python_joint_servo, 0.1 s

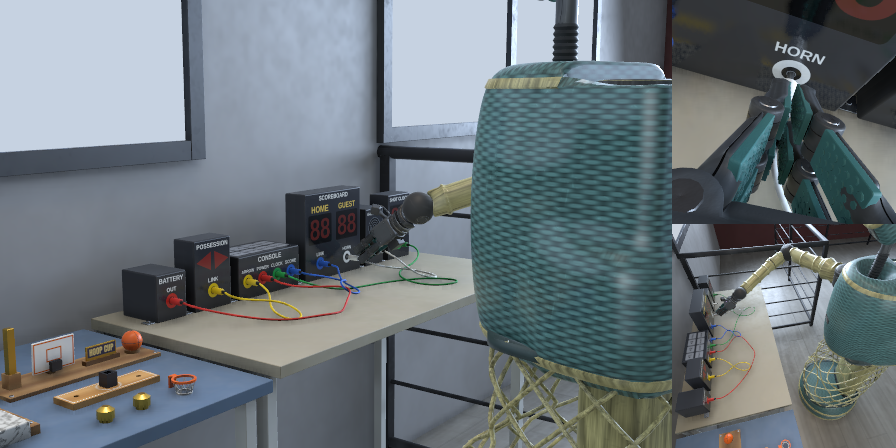R joints 86 57 74 100 36 35 65, 910 -318 62, 78 15 -61, 19 -98 0, 4. Torso joints 621. Base. Camera -850 1317 515, 74 -65 -15, -66 -75 0
arm.servo_j([1.507, 1.003, 1.292, 1.748, 0.620, 0.602, 1.135])
arm.gripper.move(0.004)
torso.move(0.621)
base.move(0.000, 0.000, 0.000)

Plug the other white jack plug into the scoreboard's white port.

arm.servo_j([1.509, 0.979, 1.289, 1.712, 0.633, 0.589, 1.127])
arm.gripper.move(0.000)
base.move(0.000, 0.000, -0.001)
